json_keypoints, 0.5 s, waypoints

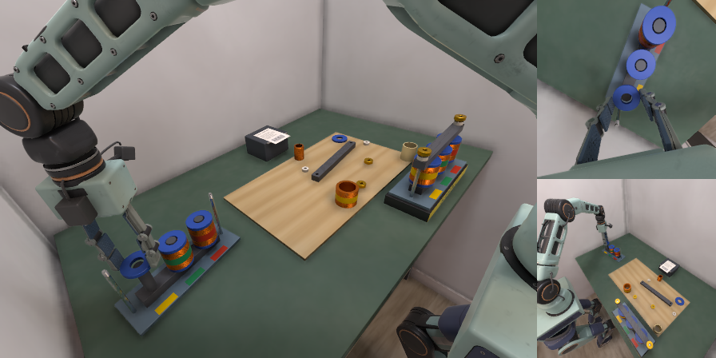R 532 385 925, 0 0 -100, -66 -75 0, 56. Base. Camera 130 384 1276, 64 -52 -57, -68 -73 -9
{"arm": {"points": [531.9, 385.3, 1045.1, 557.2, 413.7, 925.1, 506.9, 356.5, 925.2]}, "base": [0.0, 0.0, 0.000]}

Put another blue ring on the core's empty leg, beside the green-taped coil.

{"arm": {"points": [532.1, 385.0, 1005.9, 555.5, 411.5, 885.9, 508.9, 358.4, 885.9]}, "base": [-0.1, -0.1, 0.000]}
